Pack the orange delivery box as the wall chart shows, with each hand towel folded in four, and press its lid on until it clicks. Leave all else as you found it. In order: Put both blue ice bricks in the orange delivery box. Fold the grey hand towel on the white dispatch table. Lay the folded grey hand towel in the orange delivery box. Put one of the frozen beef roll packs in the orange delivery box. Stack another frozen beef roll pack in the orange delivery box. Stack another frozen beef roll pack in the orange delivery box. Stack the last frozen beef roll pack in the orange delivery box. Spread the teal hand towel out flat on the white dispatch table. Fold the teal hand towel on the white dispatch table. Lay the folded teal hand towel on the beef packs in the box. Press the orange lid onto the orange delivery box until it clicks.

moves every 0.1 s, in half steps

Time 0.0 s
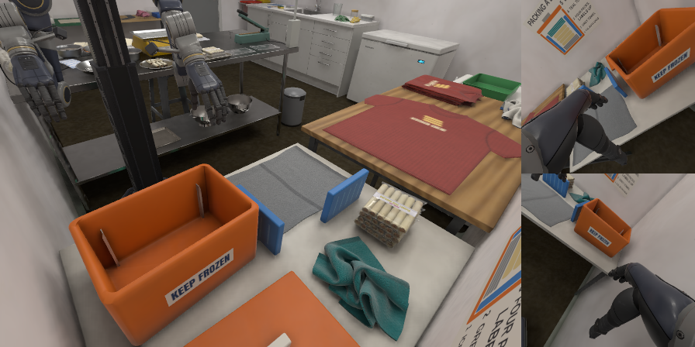C538 R358585422500600500564500423096t515488623i521606624m504606625r487607622l472604602e317597477 L461587428500600500436500577096t515512623i521394624m504394625r487393622l472396602e430583507

R499500503 L499498503
hold
Li501500500r500511501l500502501
Li502500500m501500500r500542494l502524507
R499498503 Lm502500500r502564467l506554496
Li502500500r503551448l507561468
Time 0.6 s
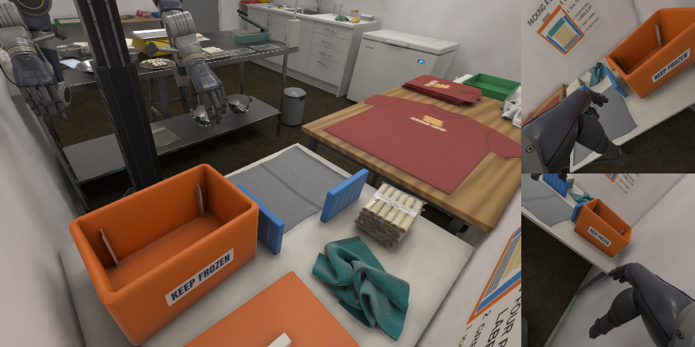C538 R358585422500600501564500423096t515488623i521606624m504606625r487607622l472604602e316597476 L461587428500600500436500577096t515512623i523395624m505394625r488437614l474422609e430583507

Lr502524456l504538454
Lr501504479l502512463
Ll500500483
Lr500499495l501500494
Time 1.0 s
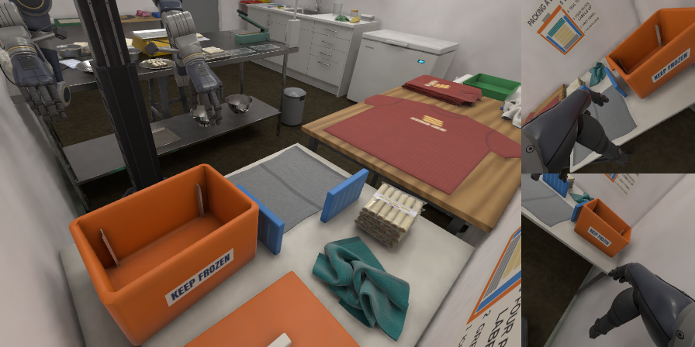C538 R358585422500600501564500423096t515488623i521606624m504606625r487607622l472604602e316597476 L461587428500600500436500577096t515512623i524395624m506394625r490461571l479461562e430583507

hold
Ri501500500r500489501l500498501 Lr500500498
Ri502500500m501500500r500458494l502476507 Lr500500499
Rm502500500r502437467l506446496
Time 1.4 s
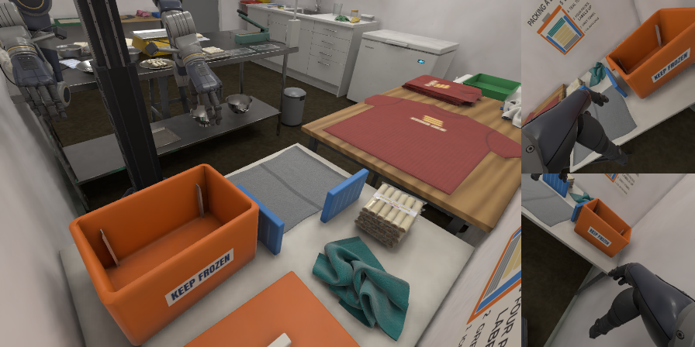C538 R358585422500600501564500423096t515488623i522605624m504606625r487591622l472598605e316597476 L461587428500600500436500577096t515512623i524395624m506394625r490460567l479461559e430583507

Rm502500500r503449447l507439468
Ri501500500r502476456l505461455
Rr501496479l501489465
Rl500501483
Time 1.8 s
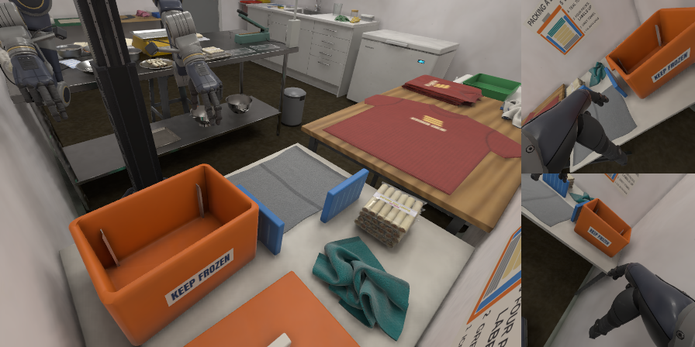C538 R358585422500600501564500423096t515488623i524605624m506606625r490540571l478538566e316597476 L461587428500600500436500577096t515512623i524395624m506394625r490460566l479461559e430583507

Rr500500498
Rr500501496l501500497 B503501500
B510505500
Rr500500498 B520510500
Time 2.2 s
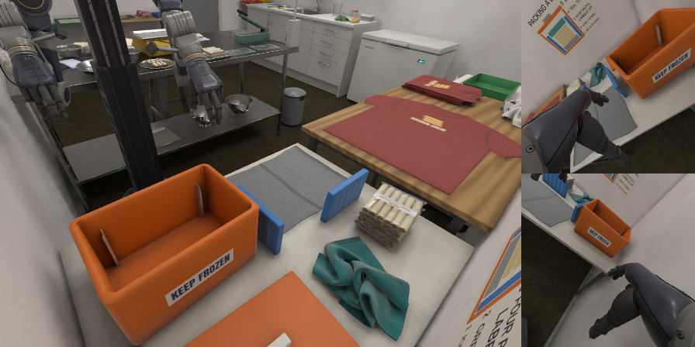C538 R359585422501600500564500423096t515488623i524605624m506606625r490540567l479539560e318597475 L462586427500600500436500577096t515512623i524395624m506394625r490460566l479461559e432583506

Rr500500499 B529514501
B538518501
B545521501
B550523501
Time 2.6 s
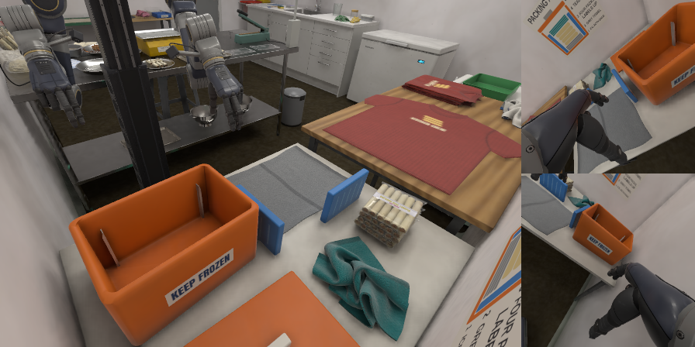C538 R376585414500600500564500423096t515488623i524605624m506606625r490540566l479539560e334597468 L479586420500600500436500577096t515512623i524395624m506394625r490460566l479461559e448583499

B553525502
B555526502
B555526501
B553525501
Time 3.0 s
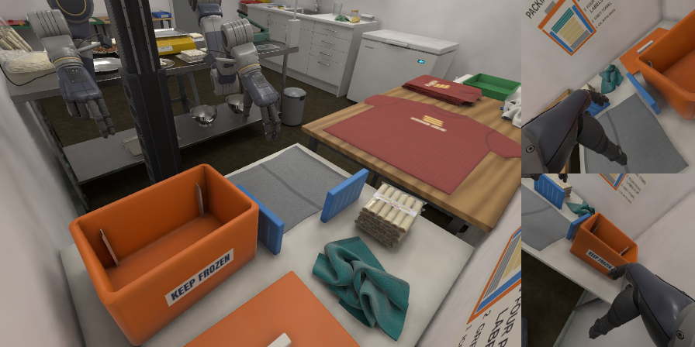C538 R401585403500600501565500424096t515488623i524605624m506606625r490540566l479539560e359597457 L503587409500600500435500576096t515512623i524395624m506394625r490460566l479461559e472583489

B549523501
B543521501
B537517501
B529513501
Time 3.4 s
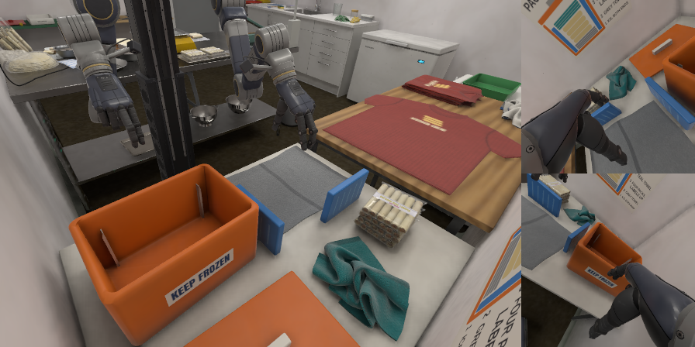C538 R422585394500600501565501424096t515488623i524605624m506606625r490540566l479539560e379597448 L524587400500600500435499576096t515512623i524395624m506394625r490460566l479461559e492583480

B519509500
B509505500
hold
hold
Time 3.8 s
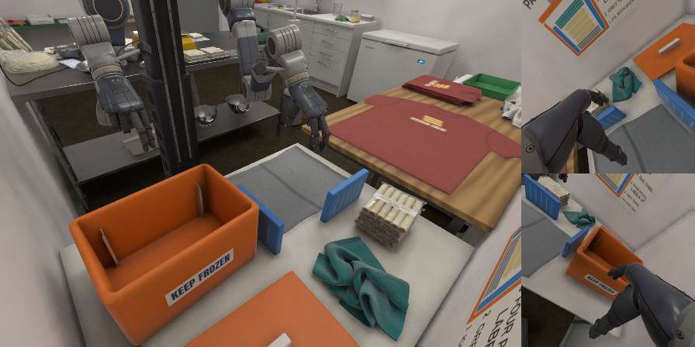C538 R427585392500600501565500424096t515488623i524605624m506606625r490540566l479539560e384597446 L529587398500600500435500576096t515512623i524395624m506394625r490460566l479461559e497583478

hold
hold
hold
hold
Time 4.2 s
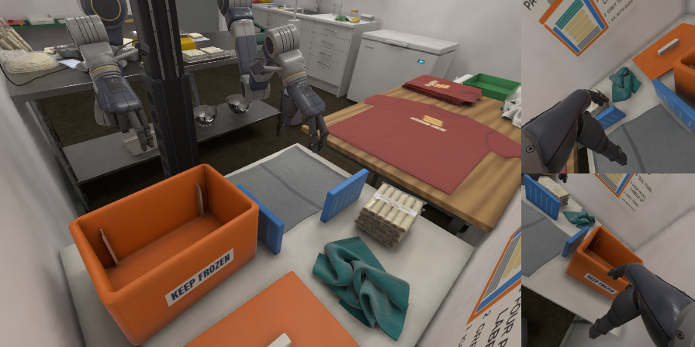C538 R426585392500600501565500424096t515488623i524605624m506606625r490540566l479539560e384597445 L529587398500600500435500576096t515512623i524395624m506394625r490460566l479461559e497583478

hold
hold
hold
R501500502t500501500i500499500m500499500 Lt500499500i500501500m500501500
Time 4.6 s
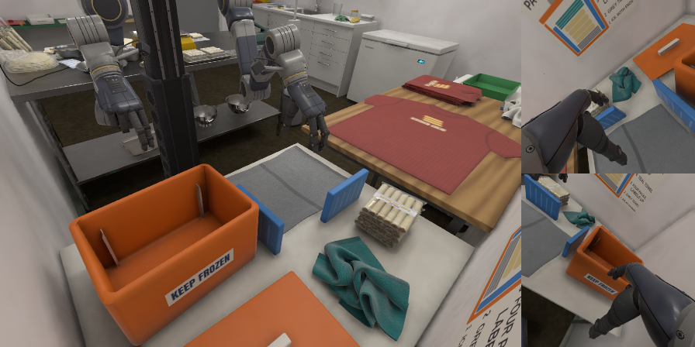C538 R426585392500600500565500424096t515488623i524605624m506606625r490540566l479539560e384597445 L529586398500600500435500576096t515512623i524395624m506394625r490460566l479461559e497583478

R511498498500496500500t500509501i500488501m500491500 L506498501t500491501i500512501m500509500
R521498496500490500500t500512501i500485501m500488500 L513496501t500489501i500515501m500512500
R538496492500482500500t500514501i500487500m500488500 L517494501t500485501i500513500m500512500
R554494488500474500500t500511500i500489500m500488500 L518496502t500488500i500511500m500512500
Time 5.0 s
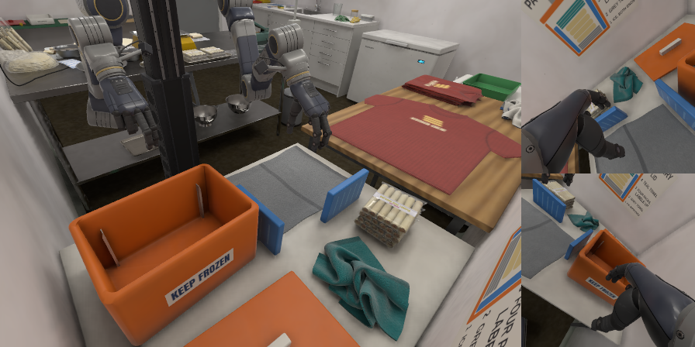C538 R431585390500600501571501429078t515500624i524591625m506595625r490540566l479539560e379595438 L531586398500600500435500576078t515501624i524409625m506405625r490460566l479461559e498583477

R570492483500468500500t500511500i500488500m500488500 L523498502t500488500i500512500m500512500
R580490479500464500500t500513500i500487500m500488500 L532500501t500487500i500513500m500512500
R584490479500462500500t500513500i500488500m500488500 L536502500t500489500i500505500m500512500
R585492480499462498500t500511500i500495500m500488500 L537506502t500496500i500504500m500505500
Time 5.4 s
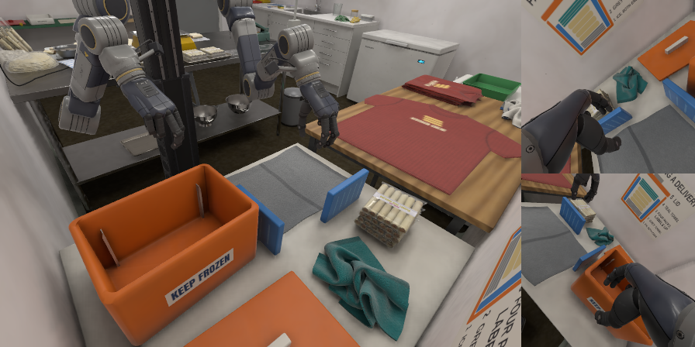C538 R448583386498600501587502450049t515514624i524576625m506580625r490540566l479539560e376587416 L538586398500600501435499576049t515485624i524423625m506420625r490460566l479461559e501581477

R583492481499462498500t500508500i500495500m500495500 L540510503t500497500i500502500m500505500
R582490483500462500500t500502500m500495500e530456425 L543514503t500499500i500502500m500501500
R582490480500462500500t500499500i500499500m500499500e538454430 L543520500t500491499i499505500m500506499r500500498l500499499
R583492477499462498500t500504499i500497499m500495499r500500499l500500499e546456439 L543524500t500498500i500501500m500501500r500500499l500499500
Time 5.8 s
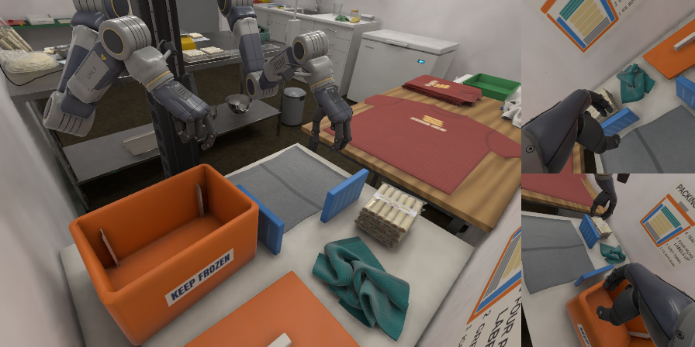C538 R466581381498600501597503477037t515520624i524571625m506572625r490540566l479539560e383577399 L547590397500600501435499576042t515482624i524425625m506425625r490460566l479461559e503580477

R584492479499462498500t500502500i500499500m500499500 L543530500t500491499i500505499m500505499r500500498l500500499
R582492480499462498500t500505499i500497499m500498499 L542532502t500503500i500498500m500498500r500500501l500500501
R578496480499462498500t500500501i500501500m500501500 L540532503i500498500
R572504482500462500500t500499500 L539532501
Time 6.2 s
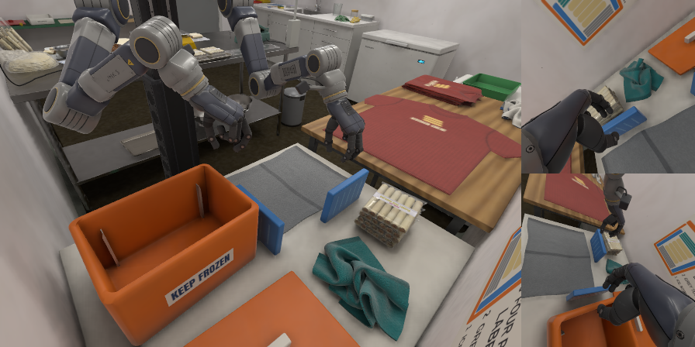C538 R485580376498600500600502506031t515524624i524569625m506570625r490540566l479539559e396567388 L556597397500600501435499576039t515480624i523426625m506426625r490460566l479461559e506580478

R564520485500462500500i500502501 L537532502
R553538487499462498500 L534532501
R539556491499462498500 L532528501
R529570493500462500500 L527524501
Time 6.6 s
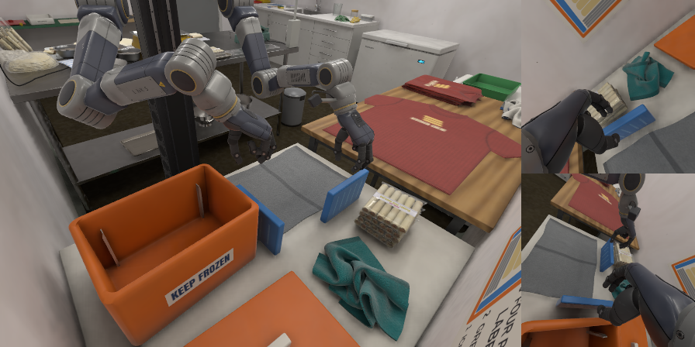C538 R497588372497600500594503535034t515522624i524571626m506571625r490540566l479539559e408563386 L565604397500600500435499576042t515482624i524425625m506425625r490460566l479461560e508579478

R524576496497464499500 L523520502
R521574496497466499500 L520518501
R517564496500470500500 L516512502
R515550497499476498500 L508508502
